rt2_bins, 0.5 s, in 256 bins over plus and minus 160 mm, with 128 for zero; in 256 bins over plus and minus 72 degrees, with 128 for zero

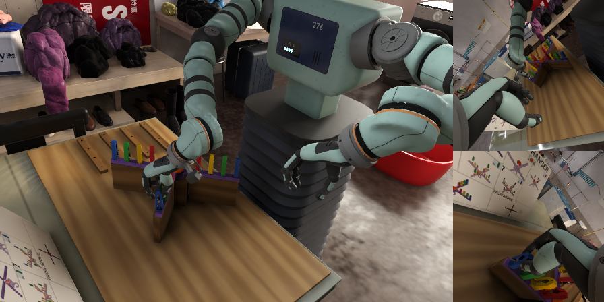R 543 37 161, -3 -1 -100, 71 -70 -1, 1, tips 9 30 103, 15 49 104, 6 38 53. L 416 337 341, 0 -1 -100, -34 94 -1, 31, tips 12 -18 104, 18 -61 105, 4 -62 105. Base. Camera 831 577 703, -56 -62 -55, -78 62 9

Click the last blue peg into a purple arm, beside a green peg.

0 128 128 128 128 128 128 255 129 127 128 128 130 130 128 128 128 128 128 128 128 128 128 157 128 128 128 128 128 128 128 128 128 128 128 128
